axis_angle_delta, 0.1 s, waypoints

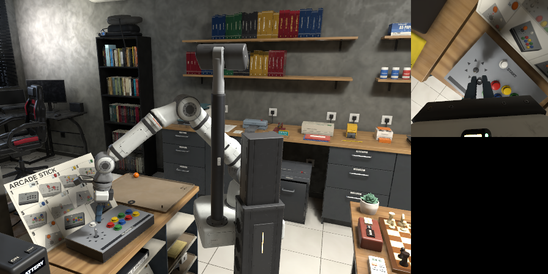R -56 617 926, -3 19 -98, 98 18 1, 12. Base. Camera -1149 393 1533, 95 -17 -27, -18 -98 0

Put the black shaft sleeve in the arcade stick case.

position: -1.4 1.3 -0.6; rotation: -0.05 0.44 0.90 1.0; gripper: 0.0
base: 0.0 0.0 0.0
